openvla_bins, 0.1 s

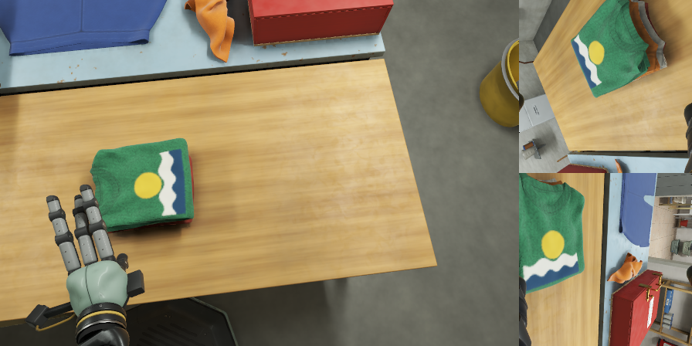R -254 101 585, -31 -60 74, -17 -73 -66, 126, tips 0 -76 145, 23 103 129, 0 74 147, -23 101 130. L -498 -137 665, 59 58 57, -60 -17 79, 126, tips 0 75 145, 23 -102 129, 0 -74 146, -23 -103 129. Base. Camera 913, 1 -30 -95

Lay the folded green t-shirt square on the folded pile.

done
